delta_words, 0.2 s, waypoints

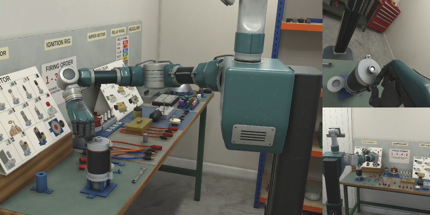R -235 480 1204, 0 100 1, 59 0 -81, 1, tips 17 32 107, 19 54 108, 6 43 74, -10 40 66, -21 40 59. Base. Camera 656, 1 28 96, 100 -4 0

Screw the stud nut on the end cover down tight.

R left 1 away 1 close 1t501511495i502492494m500500497r500500497l500500498 B500500500
